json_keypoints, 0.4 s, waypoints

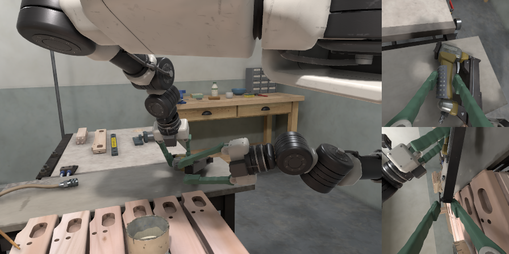R 480 312 101, 65 72 -25, -10 -25 -96, 27. L 674 249 58, 40 -34 -85, -54 -84 7, 39. Camera -81 570 350, 88 -42 -22, -44 -90 -3
{"right": {"points": [402.9, 225.8, 131.3, 482.6, 318.2, 123.7, 478.1, 306.5, 78.5]}, "left": {"points": [625.8, 289.5, 159.8, 658.4, 224.5, 59.9, 690.4, 273.6, 55.6]}}

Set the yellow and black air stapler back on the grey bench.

{"right": {"points": [398.4, 225.6, 133.5, 478.2, 321.1, 134.9, 472.4, 304.0, 71.2]}, "left": {"points": [627.8, 287.8, 160.4, 663.0, 226.5, 60.3, 690.1, 268.0, 56.8]}}
